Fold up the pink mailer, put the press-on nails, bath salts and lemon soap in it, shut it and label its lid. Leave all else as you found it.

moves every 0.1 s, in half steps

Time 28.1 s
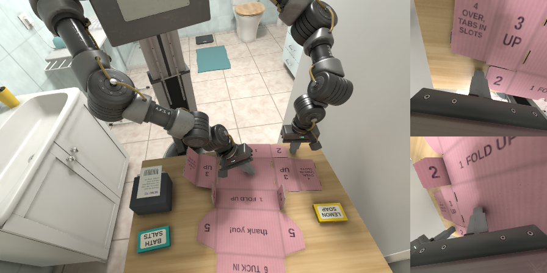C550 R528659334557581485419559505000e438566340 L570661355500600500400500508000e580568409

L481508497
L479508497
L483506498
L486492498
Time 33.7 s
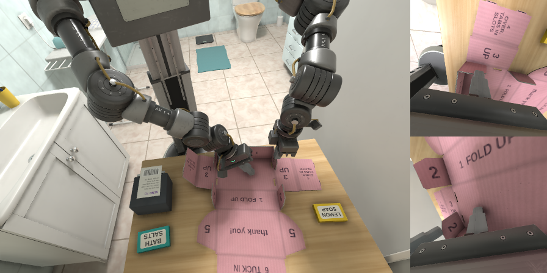C550 R528659334557580485419559505000e438566340 L549644340493600501494501400000e573552390

L504468493499500510516
L500474479499500507500
L499490465500500506537
L497498452500500506500
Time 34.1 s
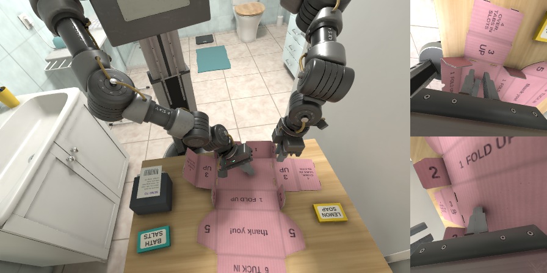C550 R528659334557581485419558505000e438566340 L549639337489599501494500400020e573549389

L498502445500500506537
L498504445
L498504448502500504529
L496504446500500506500
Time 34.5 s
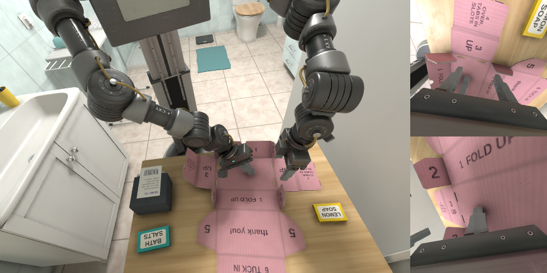C550 R528659334557581485419558505000e438566340 L548639325485599502494501400078e562548380

L498508445493500505528
L499520443486500504500
L501536453477500502518
L500548460469500502500
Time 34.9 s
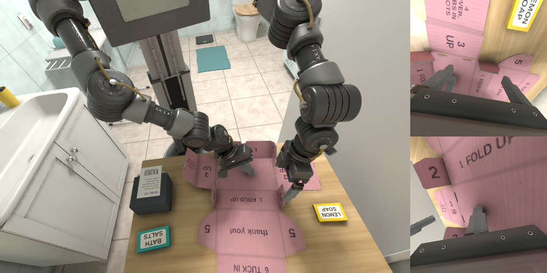C550 R528659334557581485419559505000e438566340 L547643316482598493493492401110e551549375

L504540474472500502500
L503520487483500501500
hold
hold
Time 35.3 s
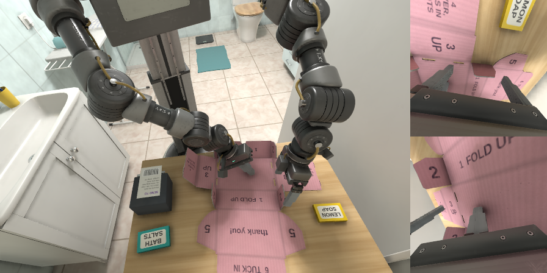C550 R528659334557581485419558505000e438566340 L547647313482596481493479402110e559554381

L501504498
hold
hold
L503502500
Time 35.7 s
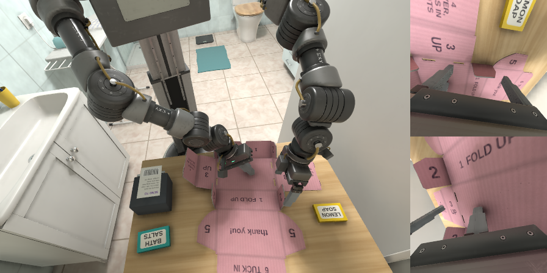C550 R528659334557581485419558505000e438566340 L547647313482596480493479402110e559554381

L503502500
hold
L504504498
hold
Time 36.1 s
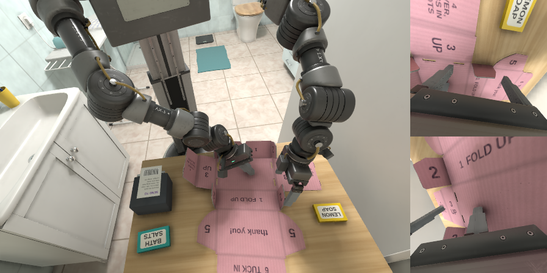C550 R528659334557581485419558505000e438566340 L547648313482596480493479402110e559554381

hold
L502516507504500501500
L505528515507502501500
L506524521507502501500
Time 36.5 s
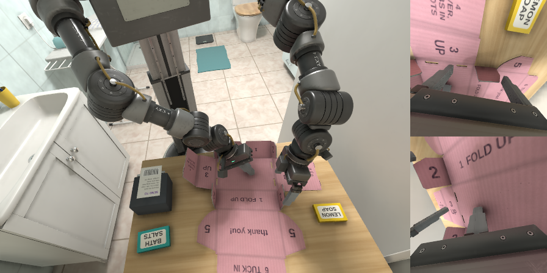C550 R528659334557581485419558505000e438566340 L548651315481597484493482402110e557555381

L506506521507500501500
L503486527514498499500
L505476537523498498500
L505472549527500497500
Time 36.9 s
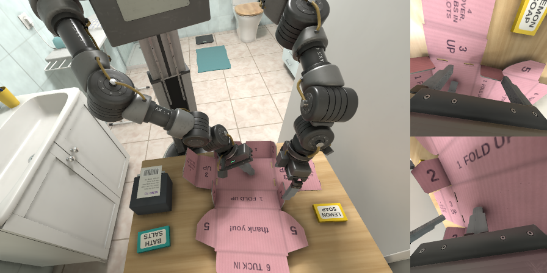C550 R528659334557581485419559505000e438566340 L548646319482598491494490401110e558553380

L505476561528500498500
L508482570533500499500
L509490575535500499500
L508502570533500499500e485488487
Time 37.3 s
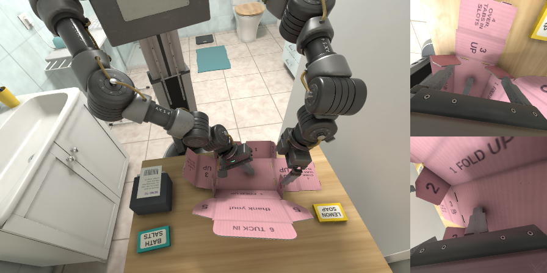C550 R528659334557580485419559505000e438566340 L549641331483598508494507400110e560549379

L506514563525500498500e504494501
L506524551510500498500e537500522
L505530537497500500480
L503528518
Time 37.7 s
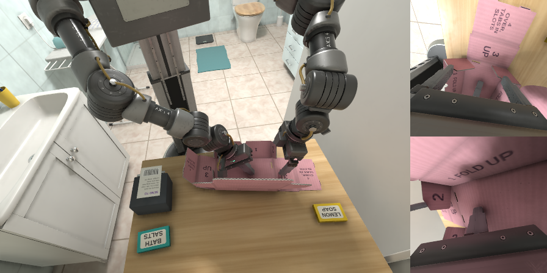C550 R528659334558580485419559505000e438566340 L549642338483598509494508401109e568547384

R499512502 L500522503507500501467
R499488502 L497518492514500499500
R496456502e495462472 L495518488513500498471
R486422501500500503500 L497518492511500499500
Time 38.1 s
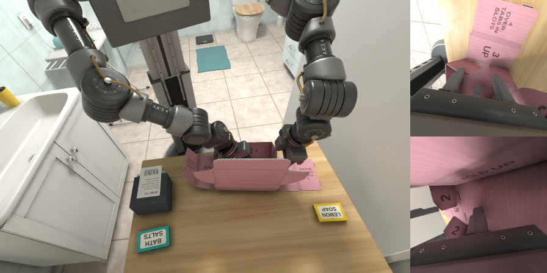C550 R527654334557581485418558505000e437563338 L549644337483597516494515401062e563548380

R469404499498502506500 L498516496508500499486e441504467
R429414505495504512500 L497518495507500498500e438504470
R390432502493506517510 L497516492507500498486e436508473
R362454499490506521507 L495518490506500500500e430518476
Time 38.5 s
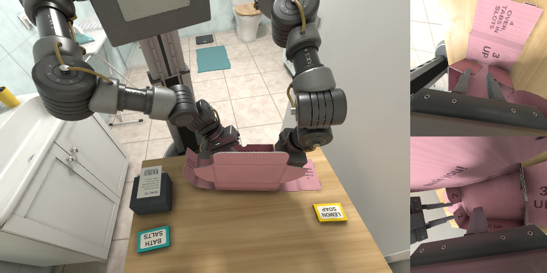C550 R512638335549585480414551505000e428550326 L549645336483596521494520402035e551548375

R355468493490506521500 L496514489503500500487e435522483
R353484488490506521500 L498516487496502499500e470516495
R357496484492506522504 L499518492493502499492e516504509
R374502486493504517500 L498520496484502500500
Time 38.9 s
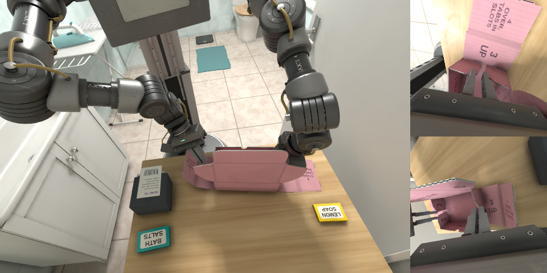C550 R483634333536589472408539506004e414542320 L548646334483597519493518402014e545550373

R397502487494504516500 L500516494475500502500
R410506488495504514500e458488490 L501514493469500502500
R424526489495504512500e466502497 L502514494475500502500
R438556491495504509500
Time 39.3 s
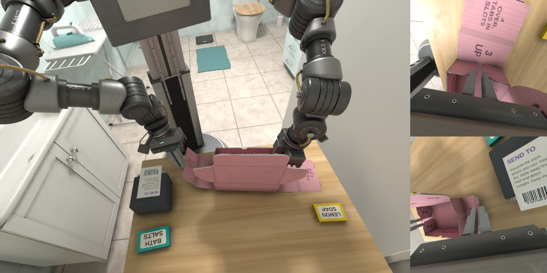C550 R466637332529590468406532507006e404541317 L548647333482598501493500400014e566550384

R458578493498502506500 L498514499
R481580494
R497558495
hold
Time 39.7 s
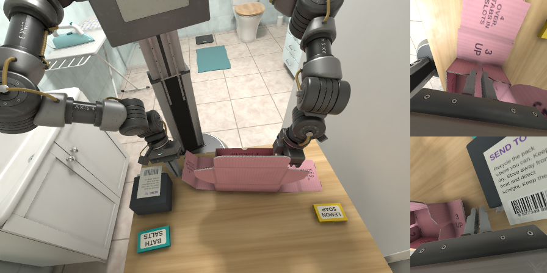C550 R461650331527591467405530507006e400550320 L548646332483598501493500400014e567550385

hold
hold
hold
R510514495499500492500
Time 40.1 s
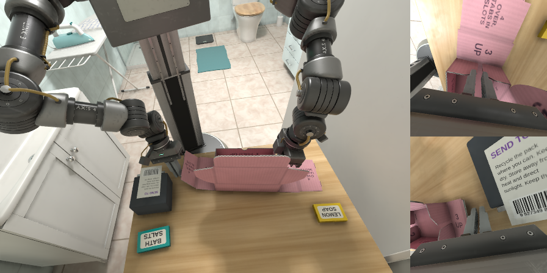C550 R462650331527590467405531507006e400551320 L548647332482598501493500400014e567550385

R521524494500500482514
R528520495497502473500e454536513
R535502496494502468534e447542518
R538482496489504467500e446540519
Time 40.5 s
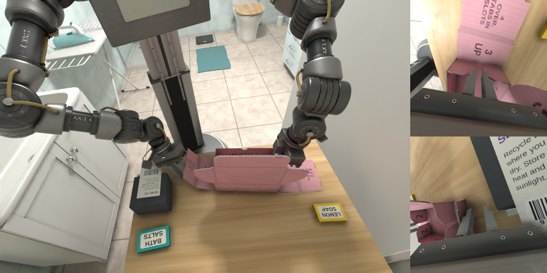C550 R468653330543583464412548507031e393557323 L548647332482598501493500400014e568550385

R541466493489506470529e459536520
R545464494490506475500
R545470494489506482507
R549478495489506488500
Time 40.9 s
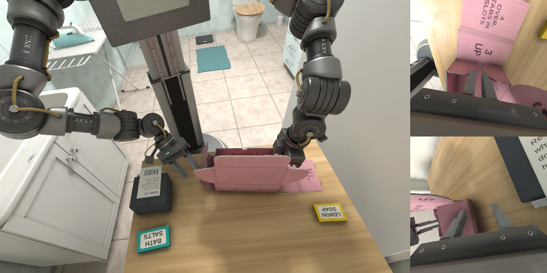C550 R476646329553573456421561506059e389562325 L548647332482598501493500400014e567550385

R554484496492504493500
R558486495
R558488495
R553490494499502504500
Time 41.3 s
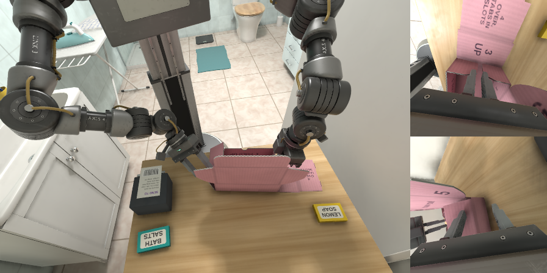C550 R487643328553571453422563506059e396564326 L548647332482598501493500400014e567550385

R549492495499502510497
R545496497498502514500
R541500496498502517495
R538508496498502514500
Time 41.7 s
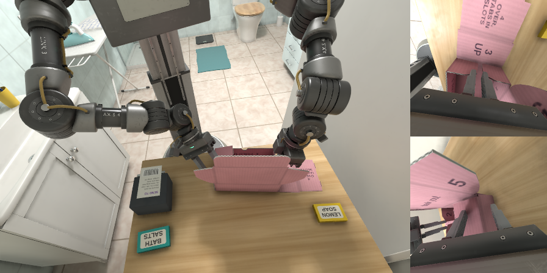C550 R495642328546575451417555506054e405568329 L548647332482598501493500400014e567550385

R534514495498502511500
R524514497
hold
hold
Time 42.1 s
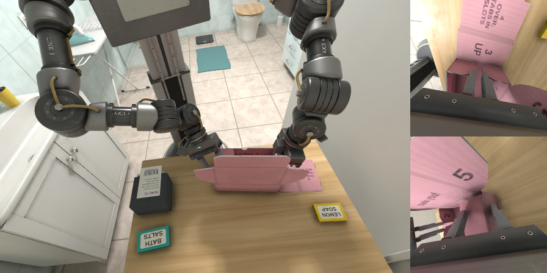C550 R499644328542576450415552506054e410570332 L548647332482598501493500400014e567550384

R504504498503500500500
hold
hold
hold
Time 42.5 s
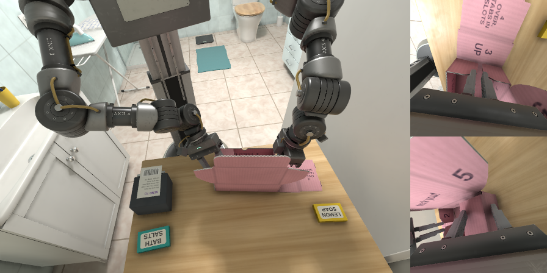C550 R499644328542576451414551507054e410571332 L548647332482598501493500400014e567550385

R504518498496502526487e531538535
R501536496495504551476e573564572
R496550499496504565500
R494556500498502562490
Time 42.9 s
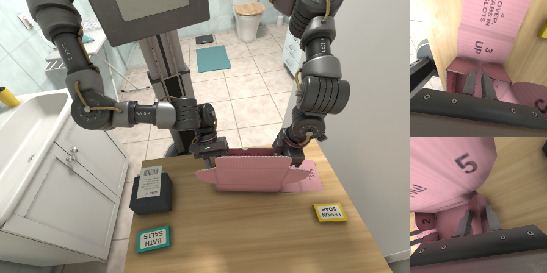C550 R498650327514584448403521508031e422580343 L548646332482598501493500400014e567549384

R493552502502500549489
R487538499502500534490
R484524500501500517478
R484518500501500508476
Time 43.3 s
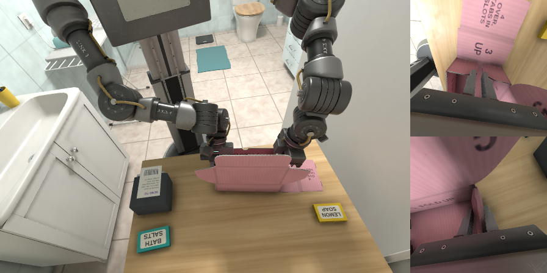C550 R497655328497586449400501508023e435581351 L548647332482598501493500400014e567550385

R484514500500500503500
hold
hold
R495512496
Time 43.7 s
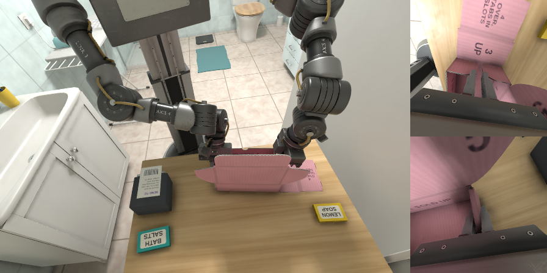C550 R495656328496586449400500508011e435581351 L548647332482598501493500400014e567550385

R495518496
R497526495497498500497
R497532495
R497536495
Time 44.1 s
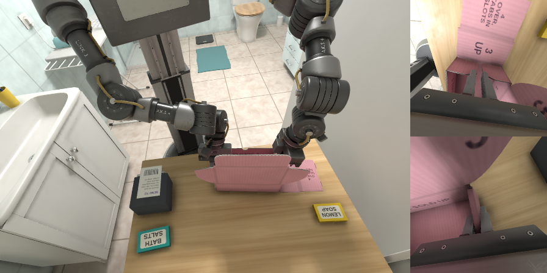C550 R495657328496586450400500509010e435581351 L548646333482598501493499400014e567550384

R498536493497498500500
hold
hold
hold
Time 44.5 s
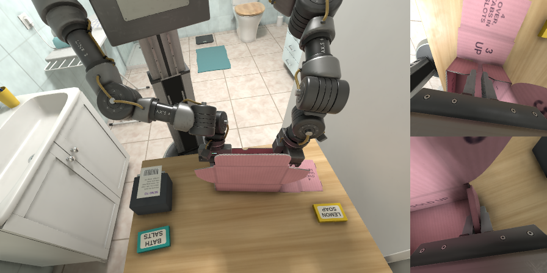C550 R495658328496588452400500508010e435581351 L548647333482598501493499400014e567550384

hold
hold
R498520493494500500500 L503508497
R500512494497500500500 L504502498
R500506494 L504496498
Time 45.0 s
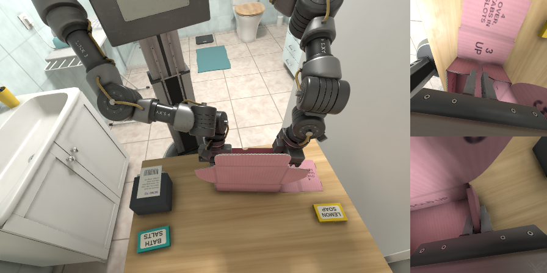C550 R495658329496588453400500508010e435581351 L548646333482598501493500400014e568550385

R499500492496498499500 L503490500
R484500478496490499500 L500484500
R468500464496482499500 L498478499
R451500452496476499500 L498478499
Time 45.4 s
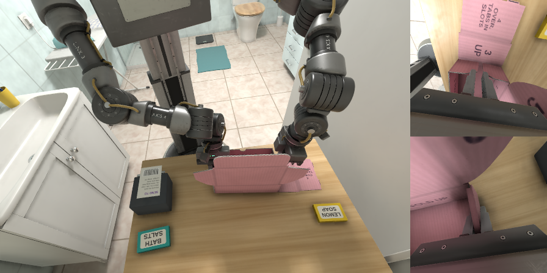C550 R493658325499588453400500502009e430580347 L548644333482598501493500400015e569548385

R450502448497472500500 L497480500
R454502449497472500500 L500484500
R460502457497474500500 L503488500500504500497
R474506472497482500500 L513498501498518499497
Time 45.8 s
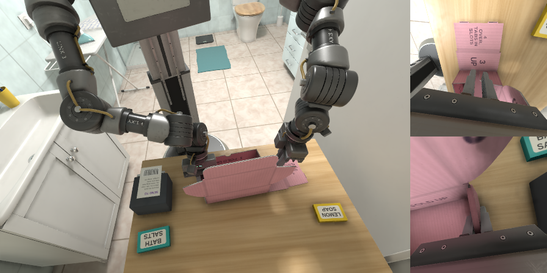C550 R484658316508588453401500484009e417575337 L548640333483598501492500400015e571546385

R488510487496492499500 L524510503495536496500
R495512496 L537520506495556493500
L549524508494572492496
R495510496 L554526505492580491500
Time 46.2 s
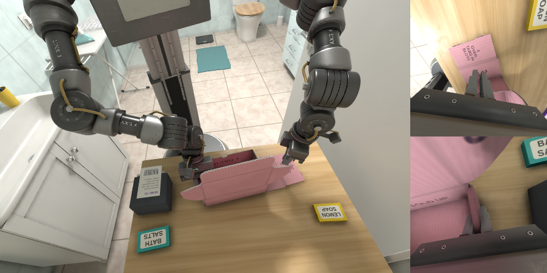C550 R483658315510588454402501481009e415574336 L555643334487599503458498409006e570544384

L556528506492580491500
L554528508492582491500
L554526508492580491494
L551528505492576491500
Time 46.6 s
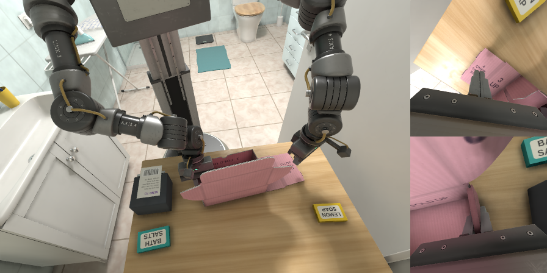C550 R483658315510588454402501481009e415574336 L566648335495600503416498446000e570544384

L547534504494570492500
L531548504494550495500
L516558503497526497500
L504542501
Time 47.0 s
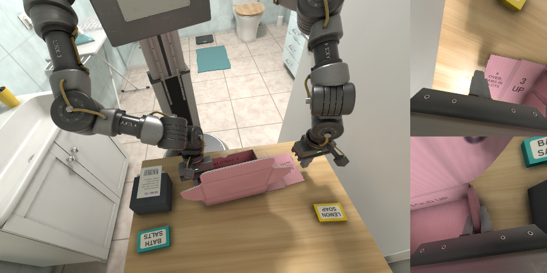C550 R483658315510588454402501481009e415574336 L573655336499600500402499478000e568548384

L500518497
hold
hold
hold
hold
